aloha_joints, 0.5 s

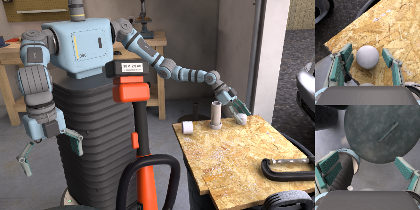R joints 68 21 46 9 -115 -16, 521 -387 926, 0 0 -100, 0 -100 0, 120. L joints 35 28 52 28 -47 -9, 598 453 772, 68 12 -72, 18 -98 0, 70. Torso joints 287. Camera 1132 -566 1333, -68 62 -41, 69 72 -4
[0.619, 0.480, 0.914, 0.490, -0.826, -0.149, 0.59, 1.190, 0.375, 0.801, 0.151, -2.011, -0.285, 1.00, 0.287]

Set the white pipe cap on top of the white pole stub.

[0.619, 0.480, 0.915, 0.489, -0.827, -0.148, 0.35, 1.191, 0.374, 0.799, 0.150, -2.010, -0.285, 1.00, 0.287]
